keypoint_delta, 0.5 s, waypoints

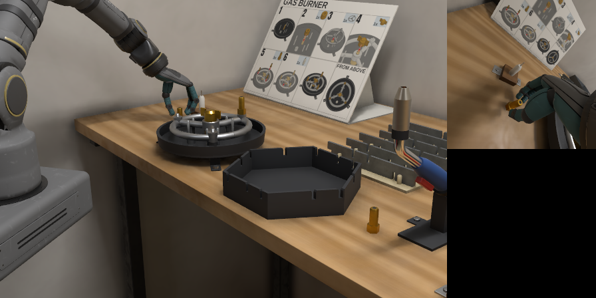R -116 374 1373, 0 100 0, 98 0 19, 24, tips 13 21 105, 17 57 105, 3 58 105. Base. Camera 1255, -1 33 94, 100 2 0

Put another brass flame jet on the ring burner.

R500502499511499503490499499t500506500i500496500m500495500 B500500500
